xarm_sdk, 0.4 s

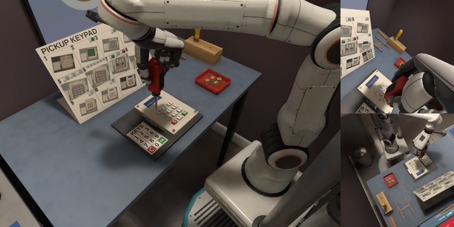R 438 208 1100, 3 3 -100, 35 -94 -1, 35, tips 20 36 176, 34 92 178, 9 94 178, -14 61 80, -31 59 72. Base. Camera -52 531 1542, 54 -43 -73, -61 -79 1
arm.set_servo_cartesian([437.5, 208.3, 1099.9, -179.2, -2.3, 20.2])
arm.set_gripper_position(221)
arm.move_thumb(20.4, 36.4, 176.3)
arm.move_index(33.9, 92.4, 178.2)
arm.move_middle(9.3, 93.9, 177.8)
arm.move_ring(-14.2, 61.1, 79.8)
arm.move_little(-30.9, 59.2, 72.3)
base.move(0.0, 0.0, 0.0)

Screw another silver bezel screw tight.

arm.set_servo_cartesian([365.1, 194.4, 1089.1, -179.1, -1.2, 11.1])
arm.set_gripper_position(128)
arm.move_thumb(23.2, 75.2, 163.4)
arm.move_index(31.2, 73.0, 172.2)
arm.move_middle(8.2, 75.7, 170.4)
arm.move_ring(-14.3, 61.3, 79.5)
arm.move_little(-30.1, 58.7, 72.9)
base.move(0.1, -0.1, 0.0)
